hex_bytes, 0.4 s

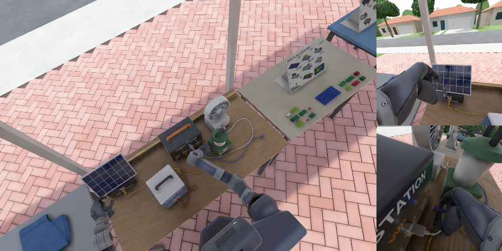R -77 1392 584, -21 92 34, 85 0 52, 2, tips 18 34 106, 19 57 108, 7 45 62, -10 43 56, -22 42 51. L -553 1057 181, 7 80 59, 86 25 -44, 16, tips 16 -25 125, 15 -69 125, 6 -43 74, -10 -40 66, -21 -39 59. Base. Camera 1426, -11 87 49, 99 13 0

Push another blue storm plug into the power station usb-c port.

89E81084A8057E4815FFF800800800800800800800800800800800800800800800800800800800800800D4B800800800800800800800800800800800800800800800800800800
